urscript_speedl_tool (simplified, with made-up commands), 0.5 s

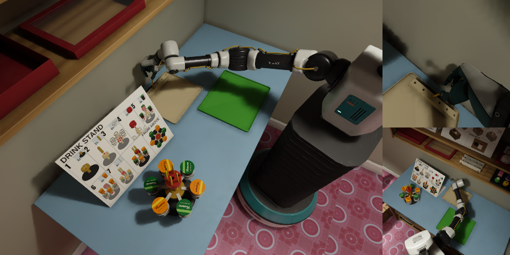R -209 815 827, -9 100 4, -92 -10 37, 6, tips 15 31 124, 15 62 125, 6 43 74, -9 40 66, -21 39 60. Base. Camera 1745, 0 84 54, 100 0 0

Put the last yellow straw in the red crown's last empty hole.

speedl(in_tool([-0.004, 0.003, 0.008, 0.00, 0.00, 0.00]), a=5)
rq_move(238)
set_thumb([0.000, 0.000, 0.000])
set_index([0.000, 0.000, 0.000])
set_middle([0.000, 0.000, 0.000])
set_ring([0.000, 0.000, 0.000])
set_little([0.000, 0.000, 0.000])
set_base([0.000, 0.000, 0.000])
